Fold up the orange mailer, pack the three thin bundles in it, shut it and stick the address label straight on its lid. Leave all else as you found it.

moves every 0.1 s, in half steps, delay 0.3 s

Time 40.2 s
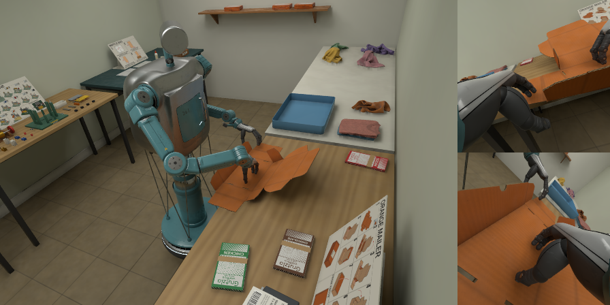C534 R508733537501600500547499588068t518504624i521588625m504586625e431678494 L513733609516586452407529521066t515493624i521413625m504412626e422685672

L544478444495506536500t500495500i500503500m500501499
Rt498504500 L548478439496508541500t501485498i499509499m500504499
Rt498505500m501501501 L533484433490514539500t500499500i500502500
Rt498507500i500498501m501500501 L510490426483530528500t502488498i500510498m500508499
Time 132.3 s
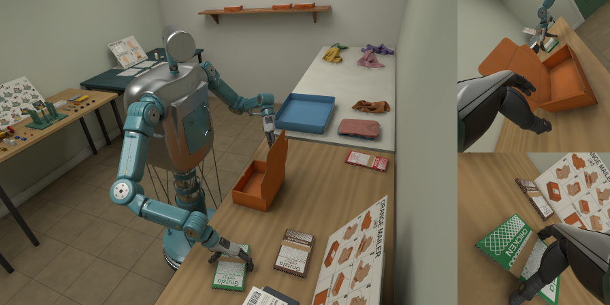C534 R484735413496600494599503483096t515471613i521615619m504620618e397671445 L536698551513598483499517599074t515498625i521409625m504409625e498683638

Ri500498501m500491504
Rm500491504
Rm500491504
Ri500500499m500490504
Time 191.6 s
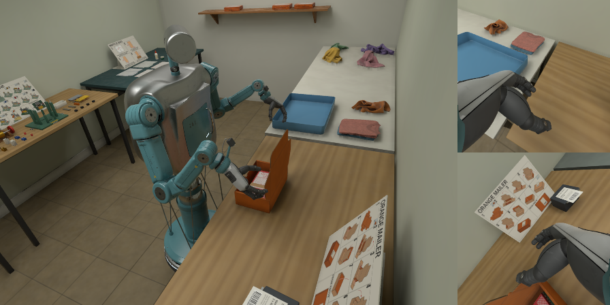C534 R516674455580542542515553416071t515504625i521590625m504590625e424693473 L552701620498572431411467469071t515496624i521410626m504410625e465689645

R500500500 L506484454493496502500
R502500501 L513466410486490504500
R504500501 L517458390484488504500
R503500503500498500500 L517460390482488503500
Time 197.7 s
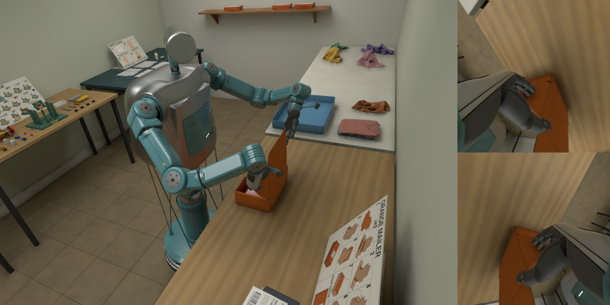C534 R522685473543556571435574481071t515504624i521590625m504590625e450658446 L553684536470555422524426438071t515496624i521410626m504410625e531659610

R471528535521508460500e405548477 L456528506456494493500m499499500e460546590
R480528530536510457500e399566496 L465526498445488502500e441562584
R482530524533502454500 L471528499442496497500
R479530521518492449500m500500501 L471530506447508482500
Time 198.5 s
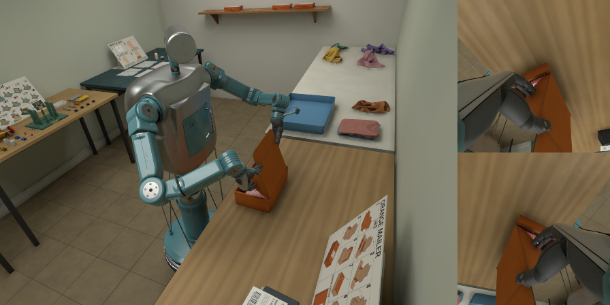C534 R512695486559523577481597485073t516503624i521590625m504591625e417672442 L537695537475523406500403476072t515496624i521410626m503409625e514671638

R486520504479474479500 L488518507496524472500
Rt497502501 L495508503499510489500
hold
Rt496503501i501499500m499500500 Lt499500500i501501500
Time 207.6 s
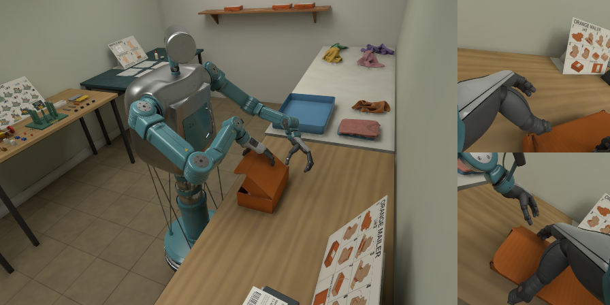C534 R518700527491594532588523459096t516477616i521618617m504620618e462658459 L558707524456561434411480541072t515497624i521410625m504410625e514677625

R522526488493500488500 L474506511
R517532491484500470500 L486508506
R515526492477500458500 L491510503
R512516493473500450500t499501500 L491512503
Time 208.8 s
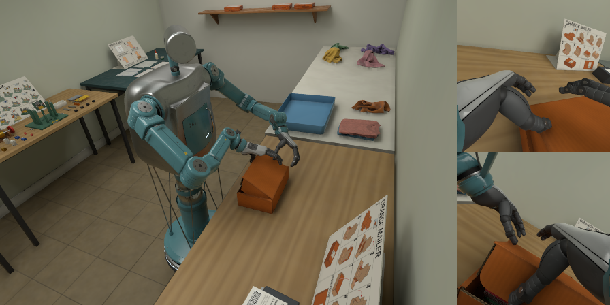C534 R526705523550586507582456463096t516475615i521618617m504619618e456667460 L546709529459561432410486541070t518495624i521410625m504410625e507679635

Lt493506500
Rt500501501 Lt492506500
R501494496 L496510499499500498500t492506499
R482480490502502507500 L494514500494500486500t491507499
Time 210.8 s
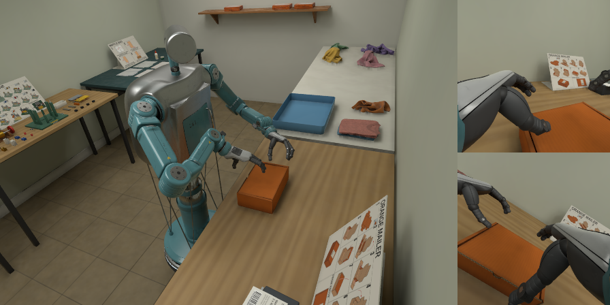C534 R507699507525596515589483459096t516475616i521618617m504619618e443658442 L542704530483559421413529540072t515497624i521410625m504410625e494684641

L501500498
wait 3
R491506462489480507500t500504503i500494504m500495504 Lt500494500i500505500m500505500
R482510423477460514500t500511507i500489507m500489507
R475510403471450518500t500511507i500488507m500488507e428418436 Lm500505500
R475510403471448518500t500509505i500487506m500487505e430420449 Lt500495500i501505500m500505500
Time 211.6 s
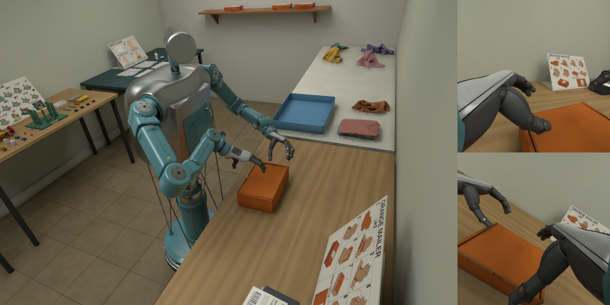C534 R507699506525596514590483460096t516475616i521618617m504619618e441656440 L542704530483559421413529540072t515497624i521410625m504410625e494684641

R477512405471448518500t500509503i500487503m500487502e434428461 Lt500495500i501505500m500505500
R474512406471448518500t500512502i500489501m500488500 Lt500495500i500505500m500505500
R475512404471450518500t500512502i500490500m500489500 Lt500496500i500505500m500505500
R477512405469450518500t500507501i500490500m500489500 Lt500496500i500505500m500505500
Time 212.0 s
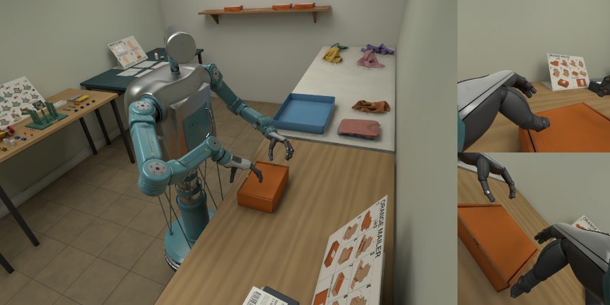C534 R501702483508600497600492503096t515487623i521602625m504602626e426640428 L542704530483559421413529540056t515489624i521417625m504418625e494684641

R476512407469448518500t499503500i500488500m500488500 Lt500496500i500505500m500505500
R474512408471448518500t500507500i500488500m500488500 Lt500496500i500505500m500505500
R472514408471448518500t500510500i500489500m500488500e484466497 Lt500496500i500505500m500505500
R472514406469448518500t500510500i500488500m500488500 Lt500496500i500505500m500505500
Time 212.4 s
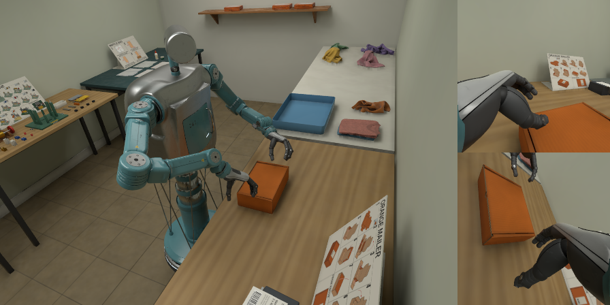C534 R495705462500597477592509539075t515498625i521588626m504588626e417630425 L542704530483559421413529540046t515484624i521423625m504424625e494684641

R474514406469448518500t500509500i500488500m500488500 Lt500496500i500505500m500504500
R472516406469448520500t500509500i500495500m500495500 Lt500496500i500505500m500504500
R472514406469448520500t500509500i500494500m500494500 Lt500496500i500505500m500504500
R470514405469448518500t500510500 Lt500496500i500505500m500504500
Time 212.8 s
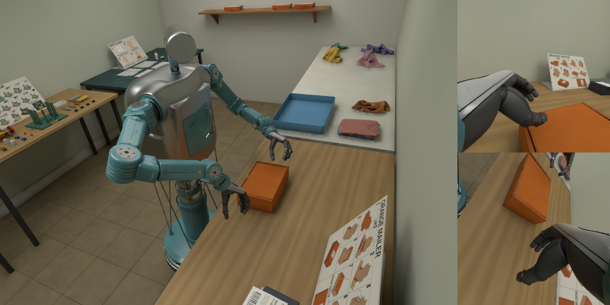C534 R490708442501590457569531565049t515509625i521573626m504573626e413624425 L542704530483559421413529540035t515480624i521429625m504430625e494684641

R470514405471448518500t500511500 Lt500496500i500505500m500504500
R470516405469448518500t500508499i500494499m500496499 Lt500496500i500505500m500504500
R470516405469448518500t500502500i501500500m500500499 Lt500496500i500505500m500504500
R470514405469448518500t500504499i500499500m500499500 Lt500495500i500505500m500505500
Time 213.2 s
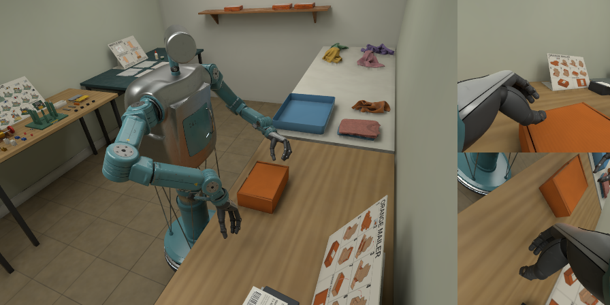C534 R485710423508581442541551576035t515519625i521568626m504568626e412624425 L542704530483559421413529540027t516476624i521434625m504434625e494684641

R470514405469448518500t500502500i500503500m500502500e487516500 Lt500495500i500506500m500505500
R469514405469448518500 Lt499495500i500506500m500505500
R469514403469450518500i500501500m500501500 Lt499496500i500506500m500505500
R472512408472452517500 Lt500495500i500506500m500505500
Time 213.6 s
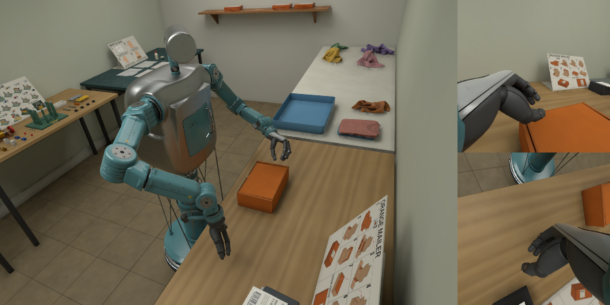C534 R478713400525567430500572569026t515525624i521566625m504567625e410626425 L542704530483559421413529540015t516470624i521441626m504440625e494684641

R482508442482470511500 Lt500495500i500505500m500505500
R494502479493488504500 Lt500495500m500505500
R500500500 Lt500495500m500504500
Lt500495500
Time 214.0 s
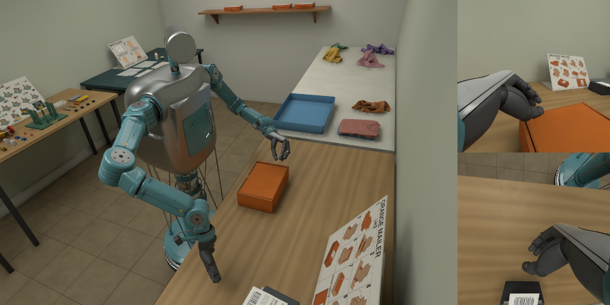C534 R473715383539558429473581552027t515526624i521567625m504568625e408628425 L542704530483559421413529540005t515466624i521447626m504445625e494684641

Lt500495500
Lt500496498i500504498m500502499
Lt501486495i499510496m500505498 B498498502
Lt502483493i498512495m500506497 B494493508
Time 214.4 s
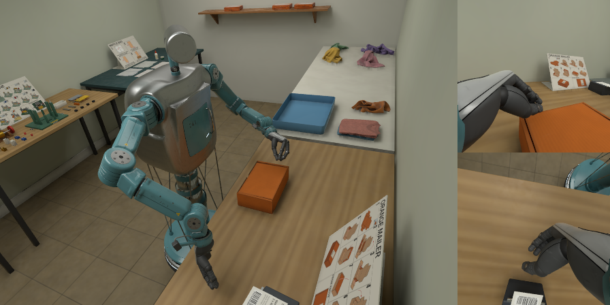C534 R473715382541557429472582550027t515526624i521567625m504568625e408628425 L542704530483559421413529540000t515460625i521449626m504449625e494684641

Lt501489496i499507497m500503499 B488485516
Lt501498499i500502499m500499500 B482476525
Lt501499499i501502499 B476468533
L498498499 B472462541
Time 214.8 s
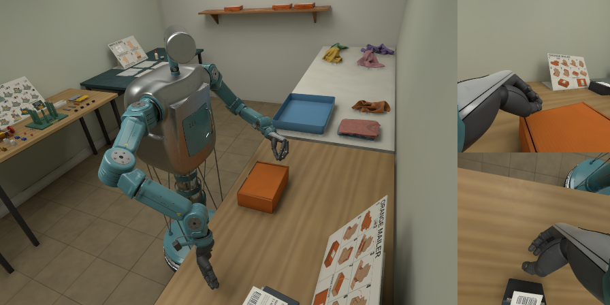C534 R474715382542557430470582549027t515526624i521567625m504568625e408628423 L540704532485559421412529538000t514458624i520450625m504452624e489684641

B468457547
Lm500501500 B465452551
B463449554
B461447556
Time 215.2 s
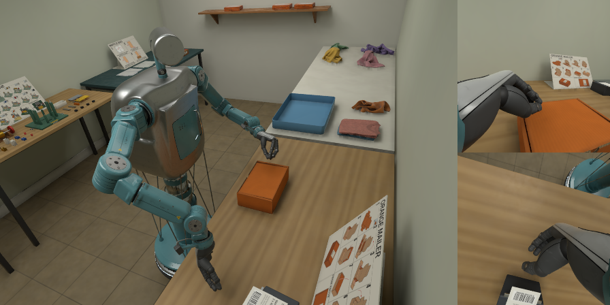C534 R477715381549557435466582546027t515526624i521567625m504568625e407628413 L527704536493559420409529529000t514459623i522449625m504450625e461684639

B461446557
B461447557
B463449555
B465452552
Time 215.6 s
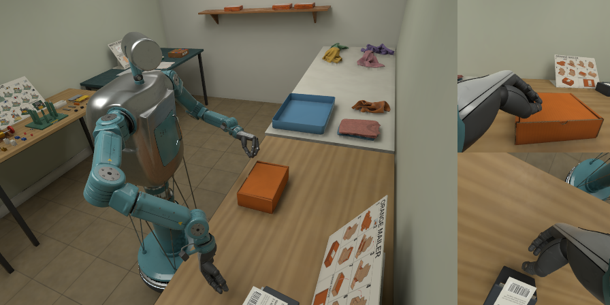C534 R482715379561557445458582539027t515526624i521567625m504568625e407628398 L502704540509559420405529511000t515459623i522449625m504451625e421684631

B468456547
B472462541
B476468534
B481475527
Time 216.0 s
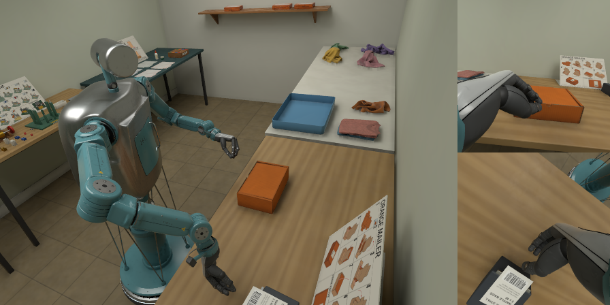C534 R486715378568557454452582532027t515526624i521567625m504568625e410628385 L483704541520559422404529498000t515459623i522450625m504451625e387684617

B487483518
B493492509
hold
hold
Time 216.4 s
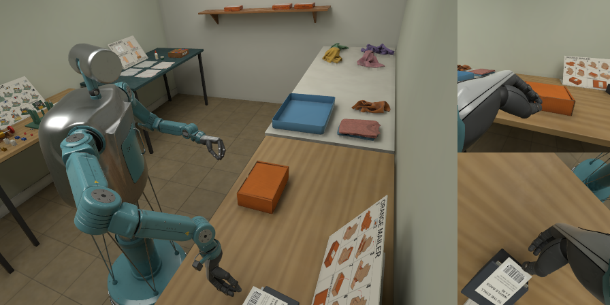C534 R490715377572557462449582527027t515526624i521567625m504568625e412628378 L469703539528559424405529488000t515459623i522450625m504451625e369684607

hold
hold
hold
hold
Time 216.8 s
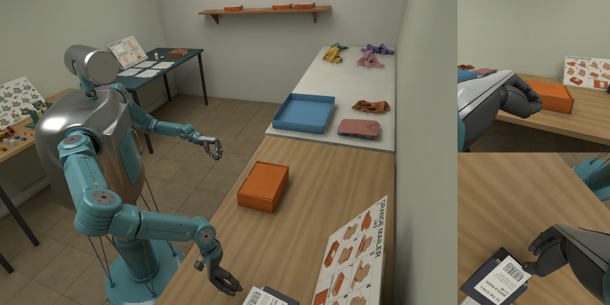C534 R490715378572557462449582527027t515526624i521567625m504568625e412628378 L469704539528559424405529487000t515459623i522450625m504451625e369684607

R512504493
R527506487500498500500
R532508485
R531508487
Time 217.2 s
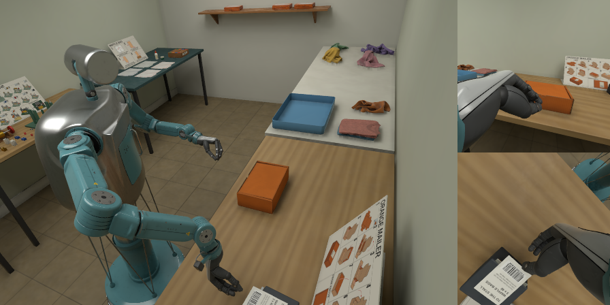C534 R490715378572557462449582527027t515526624i521567625m504568625e413628379 L469704539528559424405529487000t515459623i522450625m504451625e368684607

R531508487
R529506486500498500500
R519504491
hold
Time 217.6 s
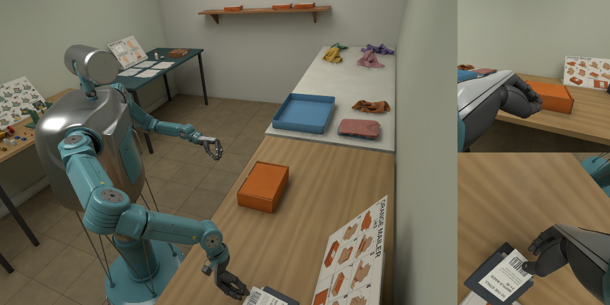C534 R497717374573558463449582527027t515526624i521567625m504568625e418631383 L469704539528559424405529487000t515459623i522450625m504451625e368684607

hold
hold
Rt500505500i500495500m500495500 Lt501497500i499503499
hold
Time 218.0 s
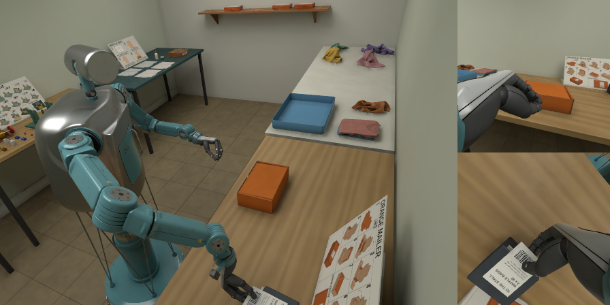C534 R500718373573557463449582526027t515526624i521567625m504568625e420632384 L469704539528559424405529487000t515459623i522450625m504451625e368684607

Rt500505500i500495500
Rt500504500i500495500m500495500
Rt499504500i500495500m500495500 Lt501497499i500503499
Rt499504500i500495500m500495500
Rt500505500i500494500m500495500
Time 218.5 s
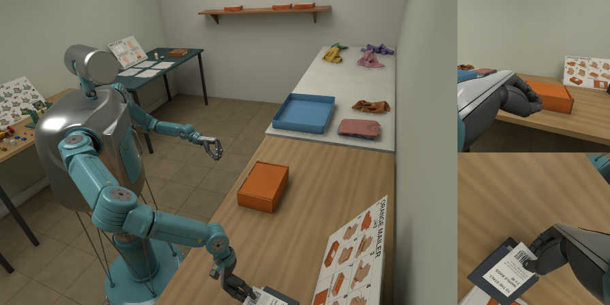C534 R500717373573557463449582526017t516531624i521562625m504563625e420632384 L469704539528559424405529487000t515459624i521449625m504451625e368684607

Rt500505500i500494500m500495500
Rt500505500i500494500m500495500
Rt500505500i500495500m500495500
R496494501t500502499i500497499m500500499
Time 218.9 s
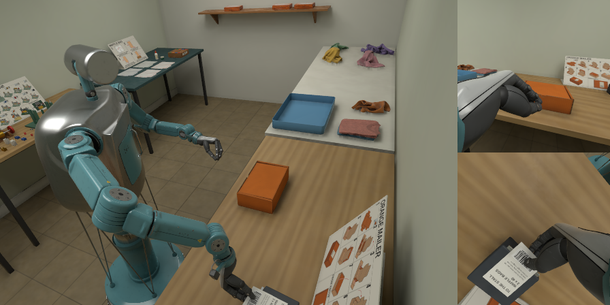C534 R500717373573557463449582526004t515537625i521555626m504556625e420632384 L469704539528559424405529487000t515459624i521449625m504451625e368684607

R490480505t501507497i500494497m500499499 Li500502499
R487464509t501512495i499492496m500499498
R484448510t502516494i499495497m500497499
R487436509t501514495i500498498m500498499
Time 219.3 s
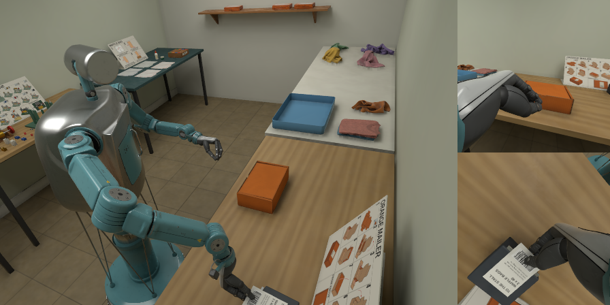C534 R499716373573557463449582526000t515537625i521550626m504553625e418630383 L469704539528559424405529487000t515459624i521449625m504451625e368684607

R489434507t502513495i500497498
R492450506i500497498
R498474501i500497498
hold
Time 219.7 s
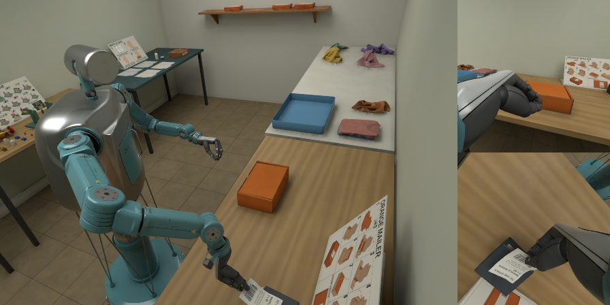C534 R496703375573557463449582526000t515539624i521548625m504553624e412625378 L469704539528559424405529487000t515459624i522449625m504451625e368684607

Li499503499
hold
R497498510e502494501 L503498490503504497500
R492496525501500498500e500488500 L508498475511514493500
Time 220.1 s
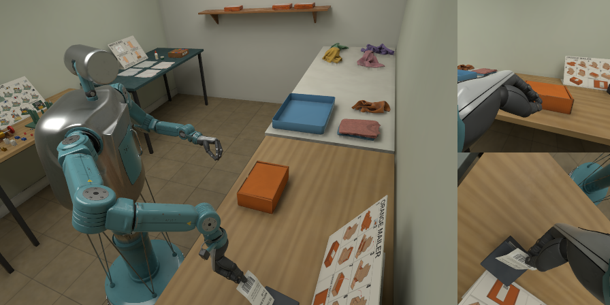C534 R496700375573557463449582526000t515539624i521548625m504553624e411624378 L469704539528559424405529487000t515459624i522449625m504451625e368684607

R488490546e493494496 L515496457520526489500
R483484564503500497500e493494496 L523494440530536484500
R479482575503500497500 L524496430536542479500
R480480580504500495500 L525492426536544478500
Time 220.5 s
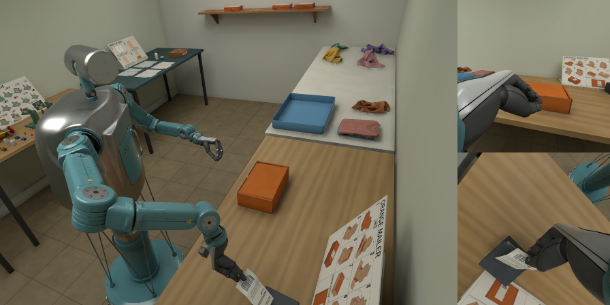C534 R495699379574557463449582526000t515539624i521548625m504553624e411623377 L470703536525562426406533495000t515459624i521449625m504451625e375682608

R477484581 L523494423537544480500
R478482579503498497500i499498498m500497498 L526492422537544480500
R480482580504498495500 L526492422536546479500t500498499
R478482579 L523492423536546479500
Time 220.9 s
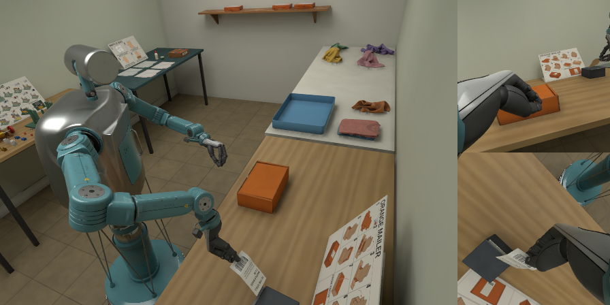C534 R489695397575555464452583528000t515539624i521548625m504553624e410622377 L475703519514579440418543537000t515459624i521449625m504451625e397673607

R478482579501500496500e524488516 L521494423536544478500
R478482579504500495500e526486518 L522494421536544478500
R478482579504500495500 L524494422538544478500
R478482579503498497500 L521492423538544478500
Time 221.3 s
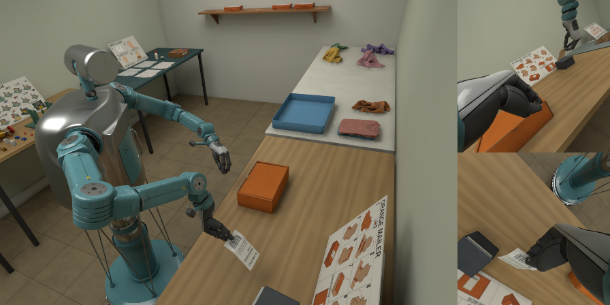C534 R485691412577554466454584529000t515539624i520549625m504553624e414621379 L479702505509589456439540568000t514459624i521449625m504451625e416664595

R480486571503498497500 L517496430533540481500
R486488554 L514496446526530485500
R491492535 L510498467516518490500
L504498487506508495500
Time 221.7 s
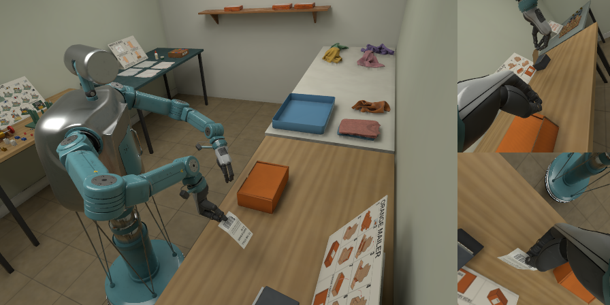C534 R481687429579552467457585530000t515539624i520549625m504553624e420619384 L484701490513597478471525592000t514459624i521449625m504451625e428655575

R499500504
L500500500500500500500
hold
R500500500501500498500
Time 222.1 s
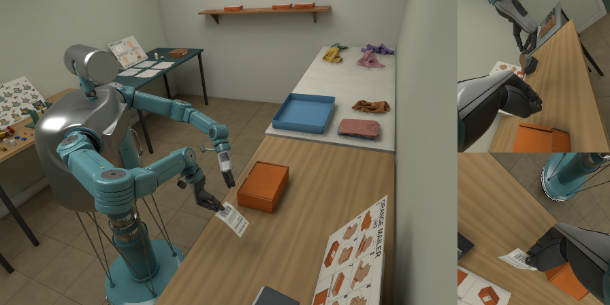C534 R479686435579552468457585531000t515539624i520549625m504553624e423618386 L486701484517597485483518597000t514459624i521449625m504451625e430653569

hold
hold
hold
hold
hold
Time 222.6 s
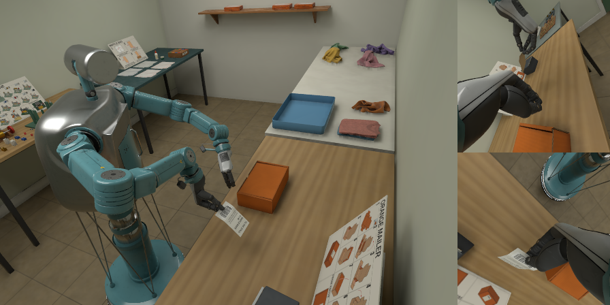C534 R479686435580551468458585531000t515539624i520549625m504553624e422618386 L486701484517597485483517597000t514459624i521449625m504451625e430653569

hold
L501500502
hold
Lt501497499
hold
B501501500
B508502500
B520504500
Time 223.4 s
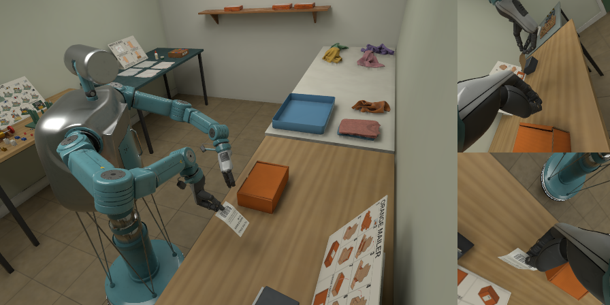C534 R479686435580551468458585531000t515539624i520549625m504553624e422618386 L486701485517597485483517597000t515459624i521449625m504451625e430653569

B533507500
B544509500
B553511501
B558512501
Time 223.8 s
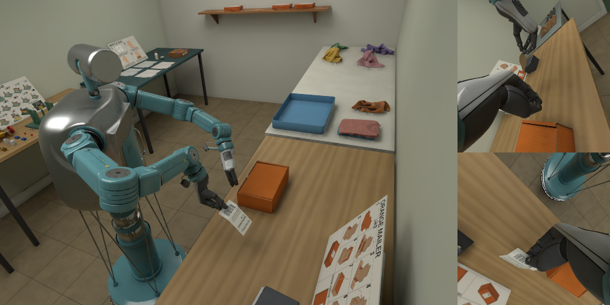C534 R489686438580551468458585531000t515539624i520549625m504553624e430618389 L496701488517597485483517597000t515459624i521449625m504451625e438653571

B558512500
B555511500
Rt503513496i500498498 B549510501
B540509501
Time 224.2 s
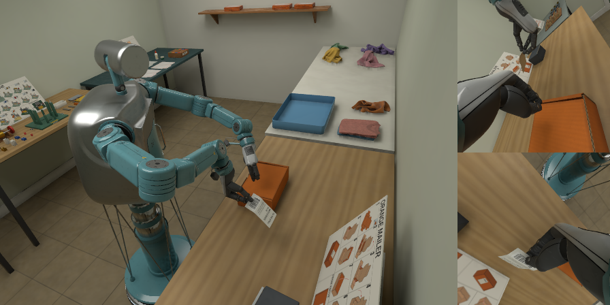C534 R511686445580551468458585531000t515539624i520549625m504553624e454618396 L518701495517598485483517597000t515459624i521449625m504451625e462653579

B529506500
R496498499 B515503500
hold
L495498496
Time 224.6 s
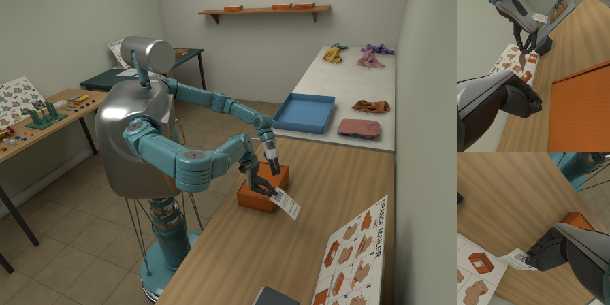C534 R530686451580551468458585531000t515539624i520549625m504553624e473618402 L537701501516598485483518597000t515459624i521449625m504451625e480653585

Lt501498499
L502502501i500502499
hold
hold
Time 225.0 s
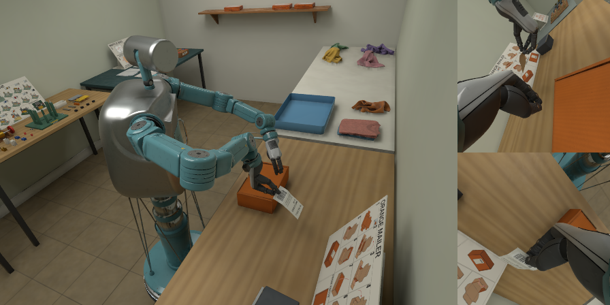C534 R529686451580551468458585531000t515539624i520549625m504553624e473618402 L536701500517597485483518597000t515459624i521449625m504451625e480653585

hold
R493506523501500498500
R487514550
R477522581503498497500 L499500502
